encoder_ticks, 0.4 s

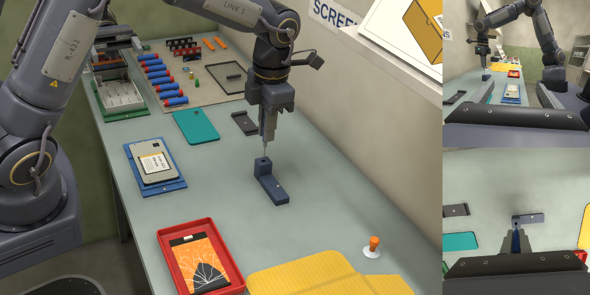R joints -12 31 -24 86 -9 62 7, 509 -293 113, 0 0 -100, -22 -98 0, 12. L joints 20 37 2 110 53 89 -148, 371 100 164, -20 -98 0, -98 20 0, 94. Torso joints 498. Base. Camera -14 -908 640, 46 68 -58, 83 -55 1
1916,2403,1772,3026,1951,2754,2130,12,2279,2472,2067,3296,2650,3055,369,94,498,0,0,2048

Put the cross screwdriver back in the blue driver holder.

1917,2407,1771,3032,1951,2743,2131,0,2279,2473,2068,3295,2650,3056,369,94,498,0,0,2048
